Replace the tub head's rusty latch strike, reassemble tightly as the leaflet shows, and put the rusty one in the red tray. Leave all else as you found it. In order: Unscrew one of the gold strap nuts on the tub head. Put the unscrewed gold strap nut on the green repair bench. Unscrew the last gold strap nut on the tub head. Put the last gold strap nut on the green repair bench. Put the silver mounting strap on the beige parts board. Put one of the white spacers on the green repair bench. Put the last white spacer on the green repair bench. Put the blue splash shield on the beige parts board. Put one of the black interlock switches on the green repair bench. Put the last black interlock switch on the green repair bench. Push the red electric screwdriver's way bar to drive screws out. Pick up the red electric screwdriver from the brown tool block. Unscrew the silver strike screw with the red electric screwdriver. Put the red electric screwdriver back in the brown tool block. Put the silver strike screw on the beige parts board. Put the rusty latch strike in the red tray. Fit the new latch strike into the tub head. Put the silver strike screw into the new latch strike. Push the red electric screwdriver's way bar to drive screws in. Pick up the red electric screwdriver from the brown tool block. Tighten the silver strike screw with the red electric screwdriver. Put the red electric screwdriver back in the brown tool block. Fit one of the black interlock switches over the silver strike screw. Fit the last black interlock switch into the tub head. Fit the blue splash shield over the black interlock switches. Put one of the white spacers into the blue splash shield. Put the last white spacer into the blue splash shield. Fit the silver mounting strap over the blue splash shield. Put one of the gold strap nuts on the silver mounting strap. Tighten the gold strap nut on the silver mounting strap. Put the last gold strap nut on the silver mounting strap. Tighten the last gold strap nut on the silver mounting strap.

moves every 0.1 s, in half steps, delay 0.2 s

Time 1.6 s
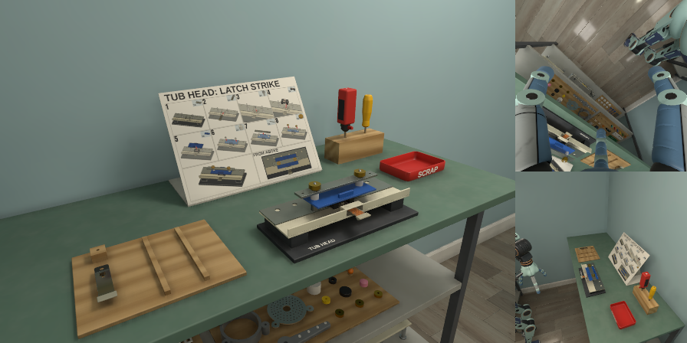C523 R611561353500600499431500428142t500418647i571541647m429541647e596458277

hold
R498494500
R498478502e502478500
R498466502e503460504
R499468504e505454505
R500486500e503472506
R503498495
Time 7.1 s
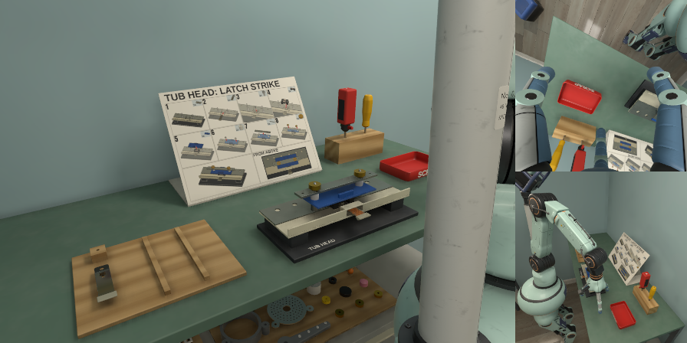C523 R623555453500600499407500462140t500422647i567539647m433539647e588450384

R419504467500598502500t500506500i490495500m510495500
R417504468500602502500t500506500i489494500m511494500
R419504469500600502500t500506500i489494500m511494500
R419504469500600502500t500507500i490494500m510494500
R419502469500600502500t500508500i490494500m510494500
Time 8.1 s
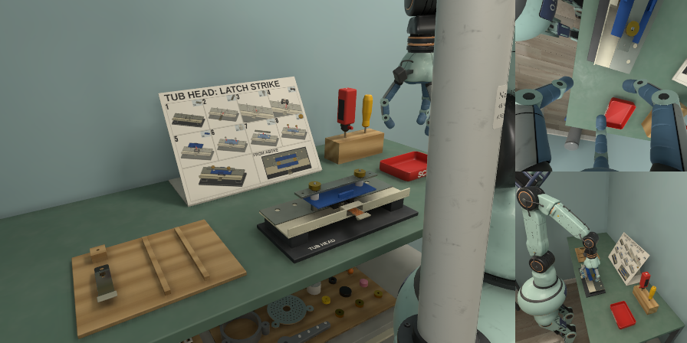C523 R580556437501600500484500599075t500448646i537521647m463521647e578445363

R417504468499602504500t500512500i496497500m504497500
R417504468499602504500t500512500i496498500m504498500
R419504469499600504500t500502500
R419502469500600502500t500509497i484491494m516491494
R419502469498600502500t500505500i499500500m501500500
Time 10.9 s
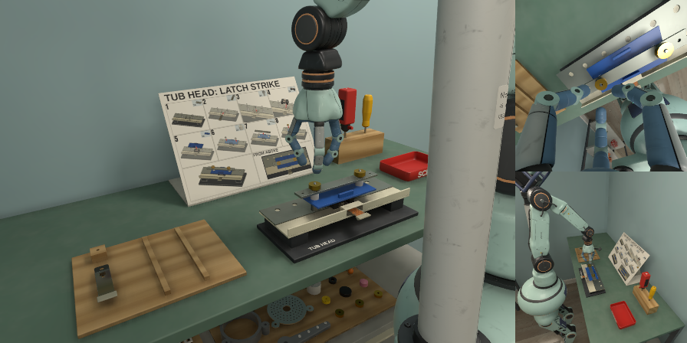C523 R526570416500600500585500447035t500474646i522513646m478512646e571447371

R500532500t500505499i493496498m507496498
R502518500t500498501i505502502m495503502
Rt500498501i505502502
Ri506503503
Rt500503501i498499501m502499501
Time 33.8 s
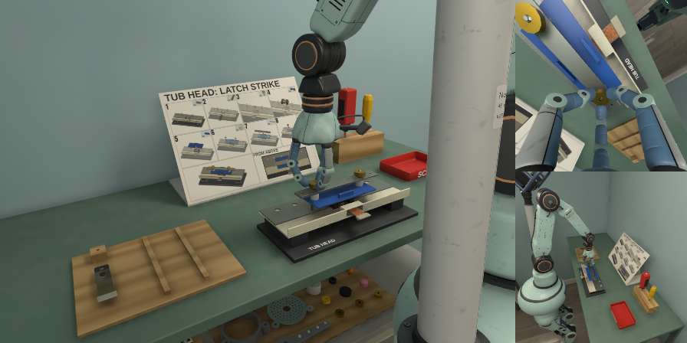C523 R526579416500600500447500415019t500483646i515509646m484509646e566449376

R500498500502382500500t500503499i496497498m504498498
R500500500500392500500t500499500i501500500m499501500
R500500500500432500500t500497500i503501500m498502500
R500500500500476500500t500495500i504502500m496503500
hold
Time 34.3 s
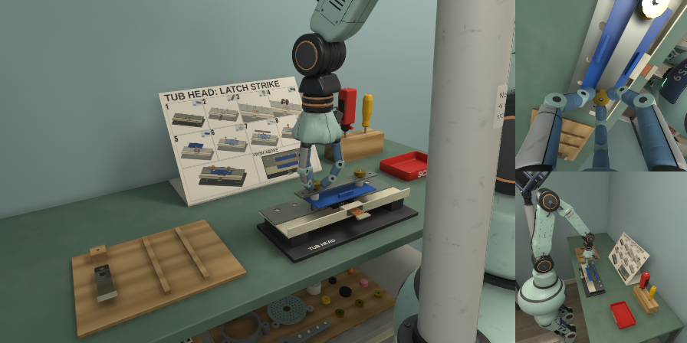C523 R526579416500600500546500411022t500481647i516510647m483510646e566449376

Ri503502500m498501500
R500500500500508500500
R500500500500546500500t500499500
R500500500500586500500
R500500500500602500500m499500500
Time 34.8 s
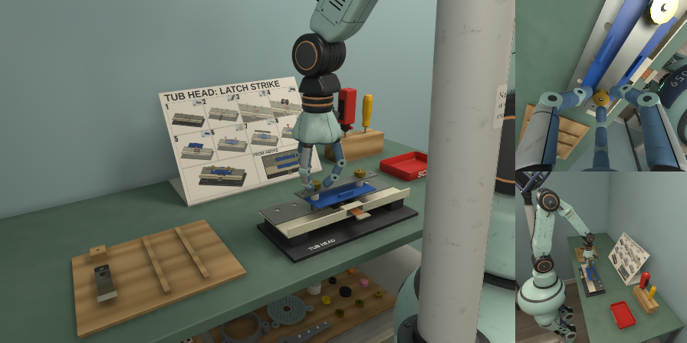C523 R526579416500600500544500410031t500477647i520512647m480512646e566449376

R500500500500606500500
R500500500498608500500
R500500500498606500500
R500500500500608500500
R500500500500608500500
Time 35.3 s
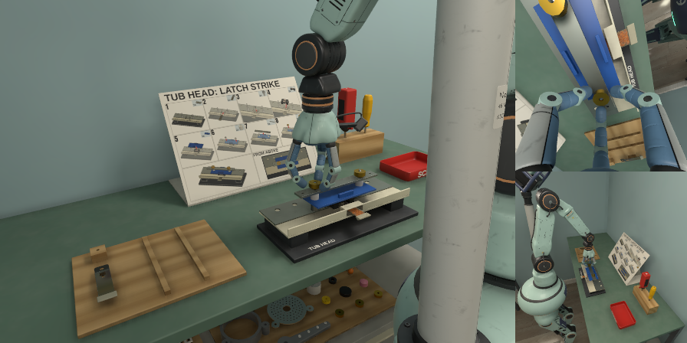C523 R526579416500600500450500413032t500476647i521512647m479512646e566449376

R500500500498608500500
R500500500498608500500
R500500500500608500500
R500500500500608500500
R500500500500606500500
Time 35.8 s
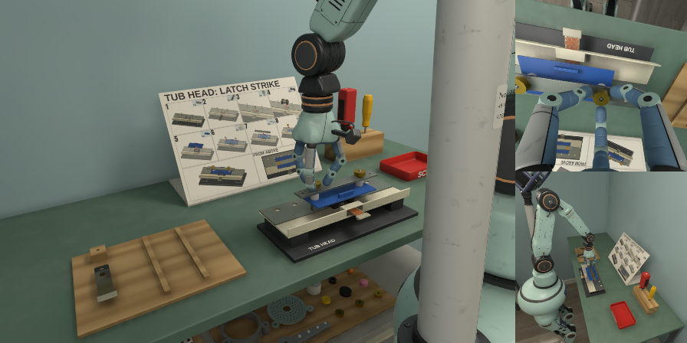C523 R526579416500600500400500497032t500476647i521512647m479512646e566449376

R500500500500608500500
R500500500500608502500
R500500500500606502500
R500498500498606500500
R500498500498608500500t500505500i495497500m504498500
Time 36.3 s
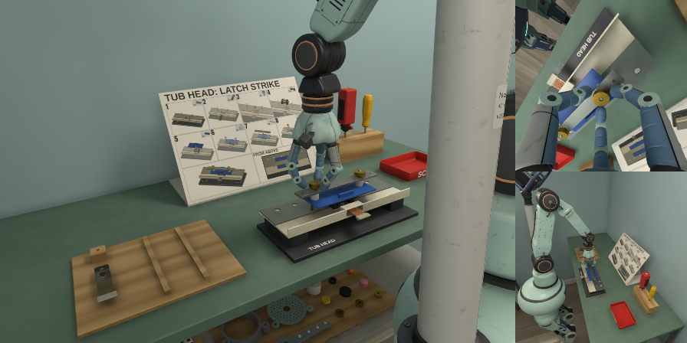C523 R526579416500600500444500583032t500476647i521512647m479512646e566449376

R500500500500608500500
R500500500500600500500t500505500
R500500500500562502500t500505500i495497500m504498500
R500500500500522500500t500501500i495497499m504498500
R500500500500504500500i499500499m501499500
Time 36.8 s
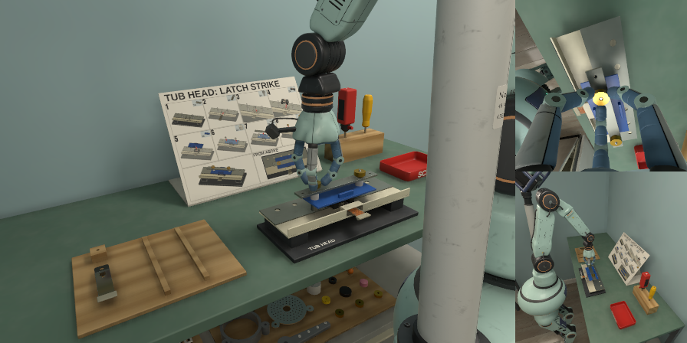C523 R526579416500600500534500594024t500481647i517510647m482510646e566449376

Rt500506497i493496496m505497497
Rt500511495i487493493m511493494
R500500500500492500500t500514493i482490490m516491491
R500500500500454500500m515491492
R500500500502416500500t500513494m515492492
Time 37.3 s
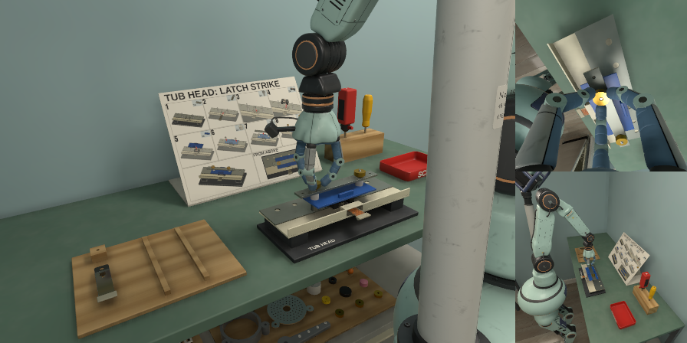C523 R526579416500600500538500593020t500482646i515509647m484509646e566449376

R500498500502396500500
R500498500500394500500
R500500500500392498500
R500500500502392498500
R500498500502392500500i484488491m516494492
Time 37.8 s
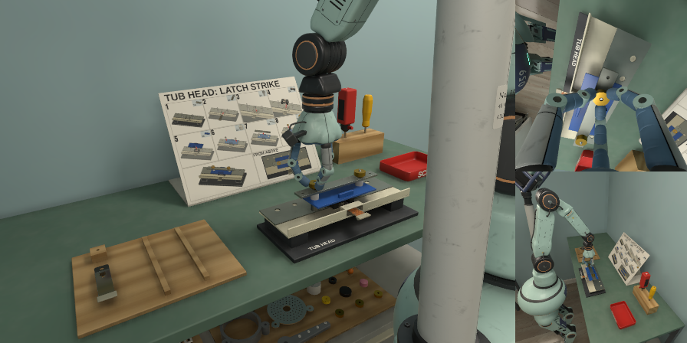C523 R526579416500600500458500591019t500483646i515509646m484508646e566449376

R500498502500394500500
R500500502500392500500
R500500500500394500500
R500500500500394500500
R500500500500392498500
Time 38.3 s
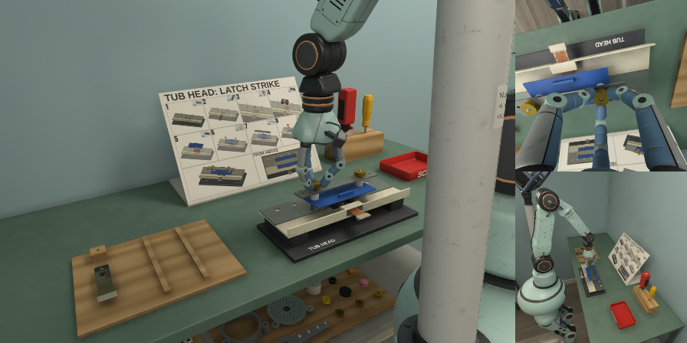C523 R526579416499600500401499512019t500483646i515509647m484509646e566449376

R500500500502392498500
R500500500502392500500
R500500500500394500500
R500500500500394500500
R500500500500392500500
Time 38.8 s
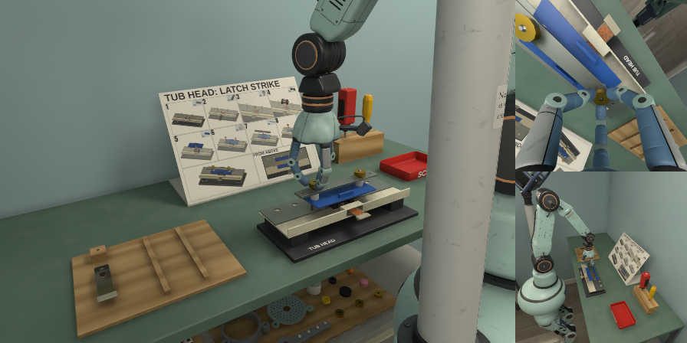C523 R526579416500600500437500422019t500483646i515509647m484509646e566449376

R500500500500392500500
R500500500502394500500
R500500500502402500500
R500500500500436500500
hold
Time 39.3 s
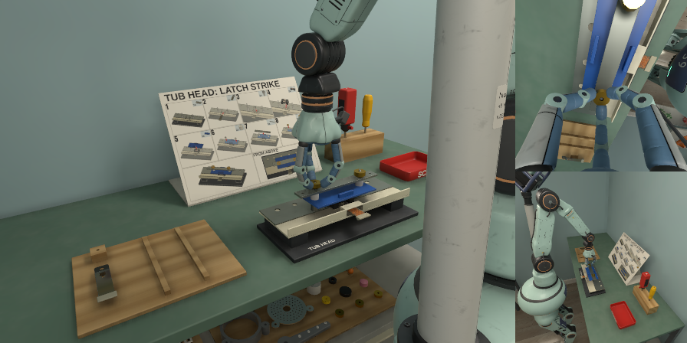C523 R526579416500600500532500405019t500483646i516508647m485509646e566449376

hold
hold
hold
R500496500
R500494500
R500494500t500512495i482490489m514492492
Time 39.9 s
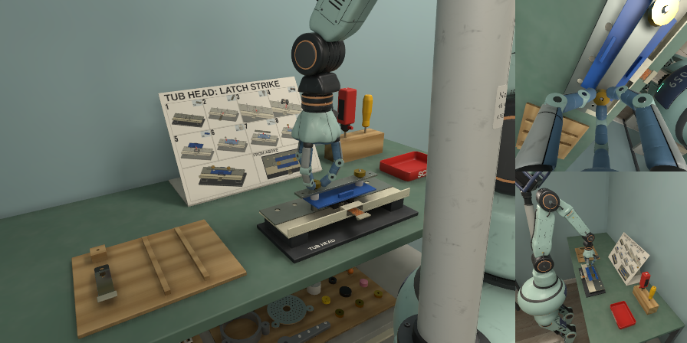C523 R526579416500600500549500413019t500483646i516508647m485509646e566449376

R500496500
hold
hold
R500486500
R500474500
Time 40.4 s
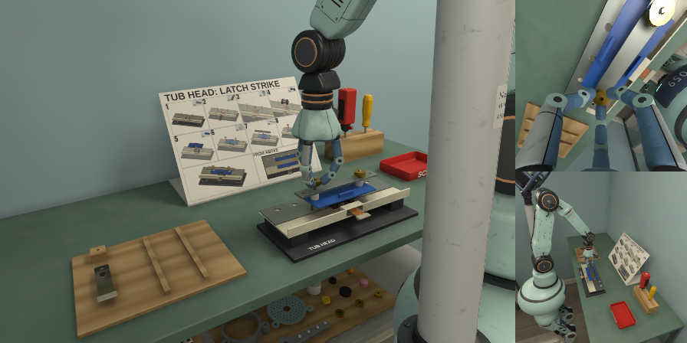C523 R526578416500600500549500413019t500483646i515508647m484509646e566449376

R495464503500508500500
R488462508500522500500
R479476514500554500500
R469492520500584500500
R462502525498600500500
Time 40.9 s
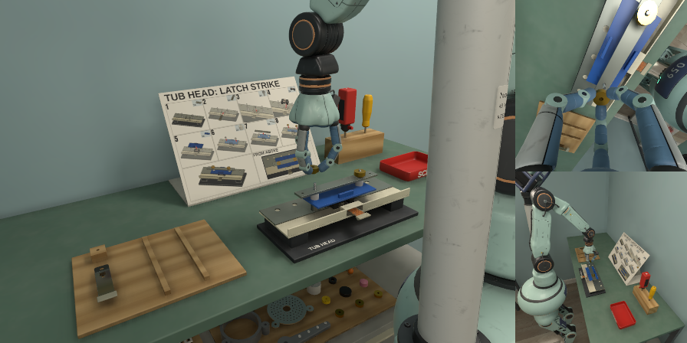C523 R525570418500600500537500407019t500483646i515508647m484509646e570447372

R459506528498606500500
R459508528500604500500
R459506528500606500500
R457506528500608500500
R460508526500606500500
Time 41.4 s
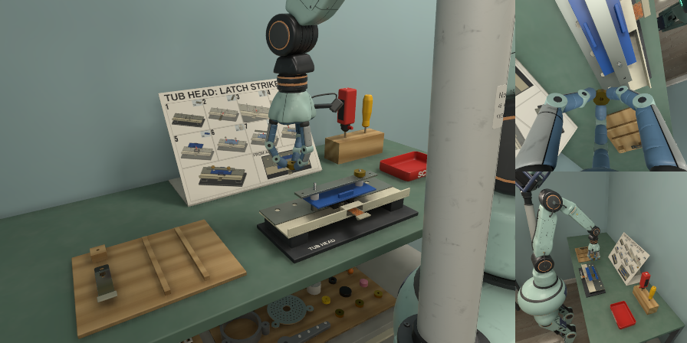C523 R514571425500600500446500416019t500483646i515508647m484509646e563450378

R462510525500606500500
R465514523500606502500i483489490m514494493
R469518520500606502500
R474524517500602500500
R474540517500594500500
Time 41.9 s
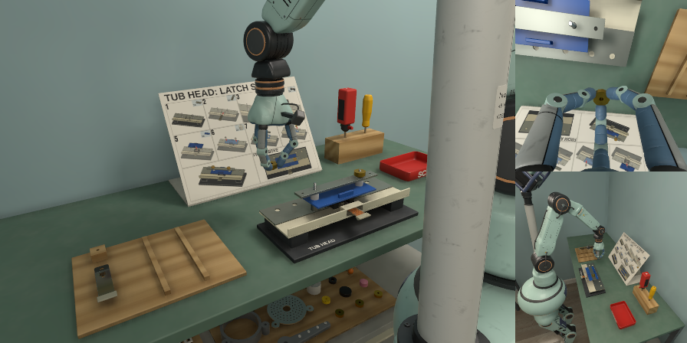C523 R504574431500600499400500500019t500483646i515508647m485509646e554455386

R476560517500584500500
R483576513500574500500
R492582507502568500500
R498572502502554502500
R500554498502540502500
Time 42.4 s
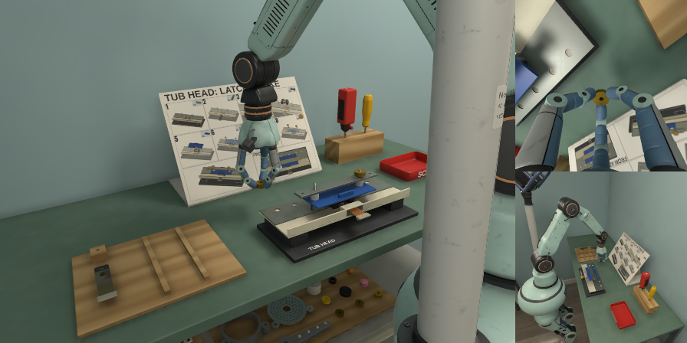C523 R498589435501600499431501573019t500483646i516508647m485509646e544462394

R502528498500522500500
hold
hold
R500512500
R502522500502500500500
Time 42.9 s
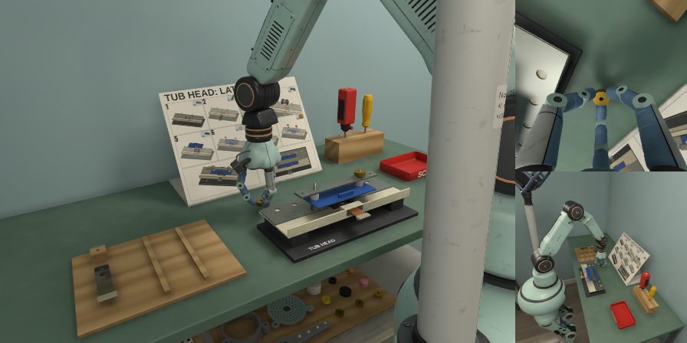C523 R498599435500600499452501588019t500483646i516508647m485509646e539468399

R502522502
R500516500t501510495i486492492m510495495
R500510500t500503499i495497498m504498499
Rt500499500i501500500m499501500
Rt500497500i503501500m497502500
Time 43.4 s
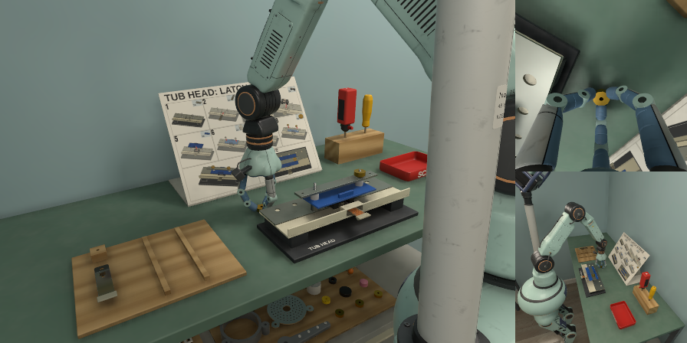C523 R498604435500600500452500588019t500483646i516508647m485509646e538470401

Rt500495500i504502500m496502500
Rt500494500i506504499m494503500
Ri504503500m497502501
Ri502502500
hold
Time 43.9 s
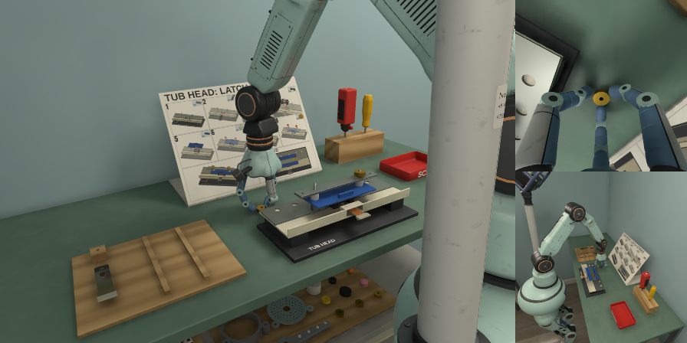C523 R498604436500600500452500588032t500476647i521511647m479512646e537470401

hold
R500478500500502500500
R500454500500510500500
R504430499500526500500
R509418498500540500500
R521412498500552500500
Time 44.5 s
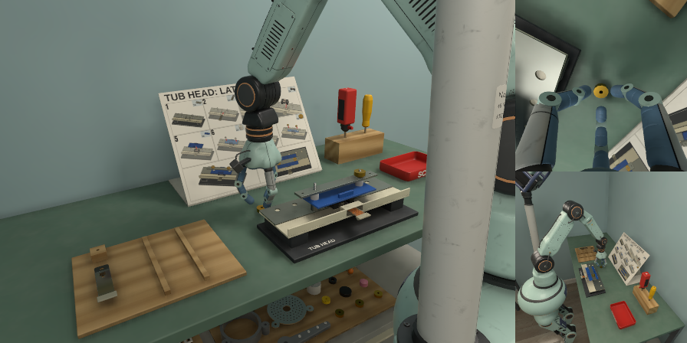C523 R498597436500600500457500590034t500475647i522512647m479513647e540468399

R533420497498560500500t500497500i502502500m497501500
R542436496498574500500
R544456497500586500500
R547468498500594500500
R556474497498598500500
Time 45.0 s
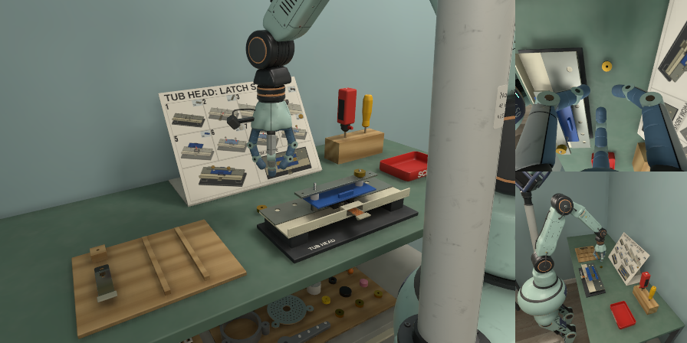C523 R506576435500600501514500599039t500472647i523514647m477513647e552457389

R562480495498600500500
R569486494498600500500
R573488495498600500500
R573490495500600498500
R573490493500600498500
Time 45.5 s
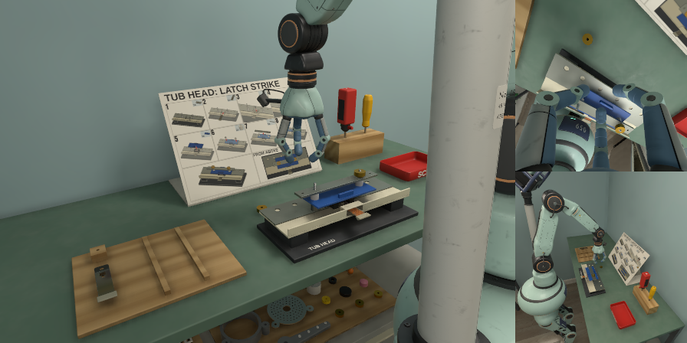C523 R525570434499600500592501539040t500472647i524514647m476514647e565450380

R575490493498600498500
R577490496498600500500
R575492495500600500500
R566498495500594498500
R556508495498582498500
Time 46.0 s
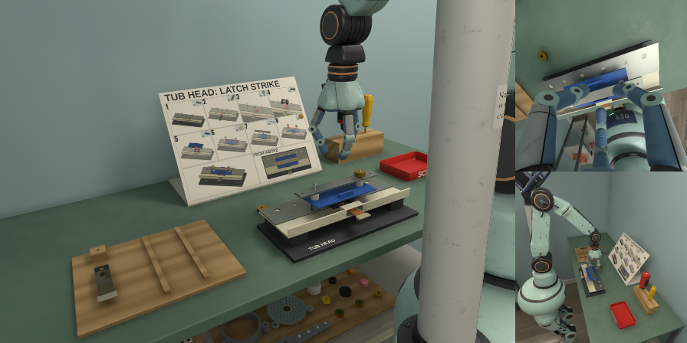C523 R543567432499600500590501457040t500472647i524514647m476514647e572447374

R535526499498548498500
R515536499500516498500
R504526501
hold
hold
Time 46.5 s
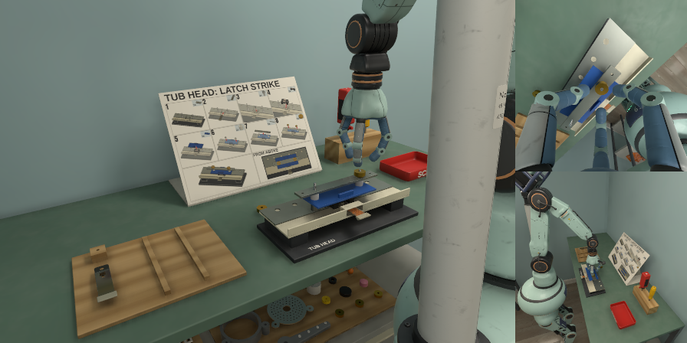C523 R554573431500600500559500419040t500472647i524514647m476514647e574447374

hold
R500518498t500501500i499499500m501500500
R501534496t500505499i494496498m506497498
R500534498t500504500i497498500m503499500
R500524500t500506498i493496497m508496497
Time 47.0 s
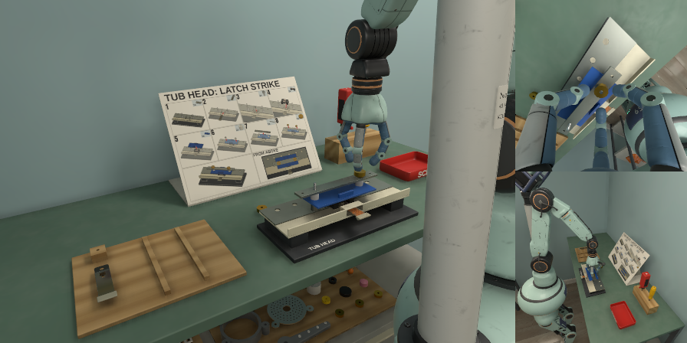C523 R554576431500600500559500419039t500472647i524514647m476514647e574447375

R500514500t500499500i501500500m499500500
Rt500499501i501501501m499500501
Rt500498501
Rt500504501i498499501m503499501
Rt500505500i496497500m504498500
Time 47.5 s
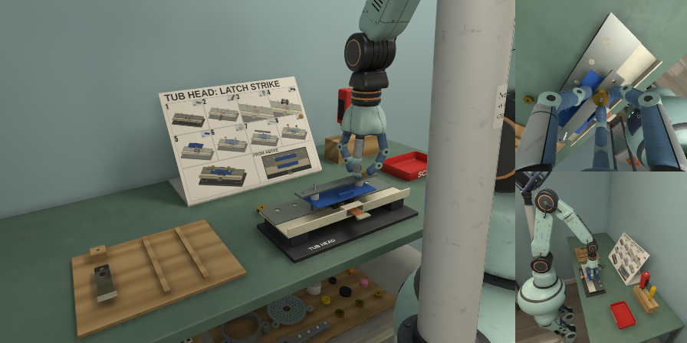C523 R554580431500600500559500419032t500475647i520512646m480512646e572449380

Rt500505500i495497500m505497500
Rt500506500i496497500m505497500
Rt500506500i496497500m505497500
Rt500502499i499499499m502499499
Rt500507496i491495495m509495495
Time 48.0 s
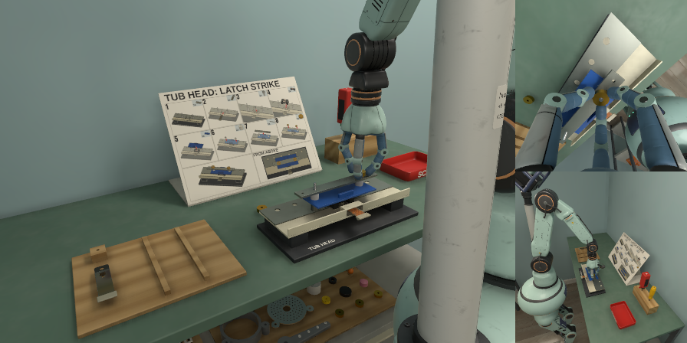C523 R554580431500600500559500419022t500481647i517510647m483510647e572449379

Rt500512493i484491491m516491490
Rt500516492i480489489m520488488
Rt500513494i484491491m517491491
Rt500510495i487493493m513493493
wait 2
R500498500500452500500
R500498500500404500500
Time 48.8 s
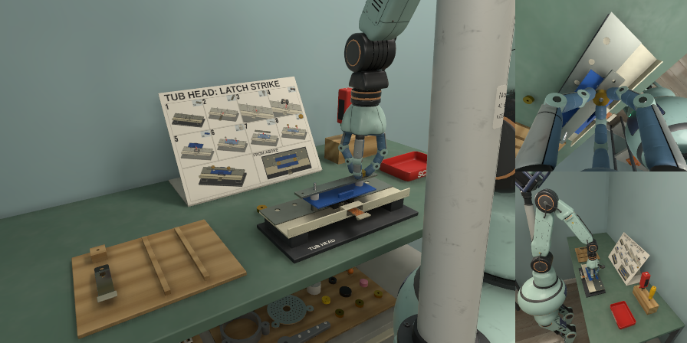C523 R554580431500600500559500419019t500482646i515509646m485508646e572449380

R500500500500384500500t500511495i487491492m515494492
R500500500500384500500t500513494i485490491m517493491
R500498500500384500500t500514494i483489490m519492490
R500498500500382500500t500515493i482488489m520491489
R500498500500382500500
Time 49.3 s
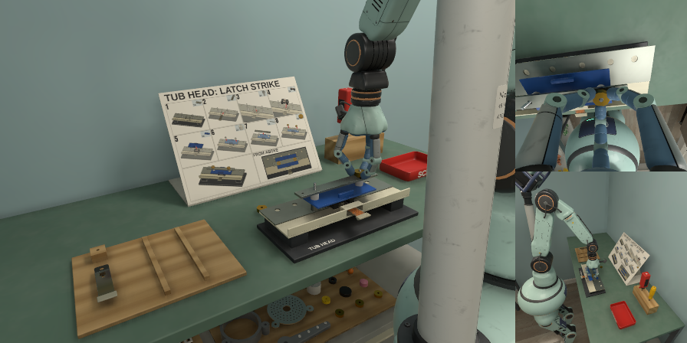C523 R554580431500600500600500496019t500482646i515509646m485508646e572449380

R500498500500384500500
R500498500500382500500
R500498500500382500500
R500498500500384500500
R500498500500384500500
